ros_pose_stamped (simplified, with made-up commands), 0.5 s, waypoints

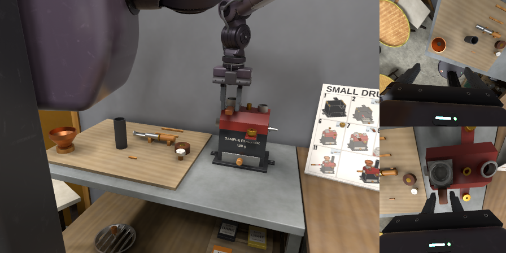R 462 -333 204, 1 0 -100, -24 -97 0, 34. L 462 211 352, 0 0 -100, 0 -100 0, 110. Base. Camera -336 -255 439, 93 6 -36, 7 -100 2
right_pose: {position: {x: 0.4619, y: -0.3328, z: 0.2040}, orientation: {x: -0.993, y: 0.122, z: -0.004, w: 0.002}}
right_gripper: {position: 0.0340}
left_pose: {position: {x: 0.4622, y: 0.2110, z: 0.3522}, orientation: {x: -1.000, y: 0.000, z: 0.001, w: 0.001}}
left_gripper: {position: 0.1100}
base: {forward: 0.0000, left: 0.0000, turn_left: 0.000}

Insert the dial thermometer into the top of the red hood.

right_pose: {position: {x: 0.4566, y: -0.2388, z: 0.2273}, orientation: {x: -0.997, y: -0.071, z: -0.002, w: -0.001}}
right_gripper: {position: 0.0457}
left_pose: {position: {x: 0.4621, y: 0.2113, z: 0.3523}, orientation: {x: -1.000, y: 0.000, z: 0.001, w: 0.000}}
base: {forward: -0.0001, left: 0.0001, turn_left: 0.000}
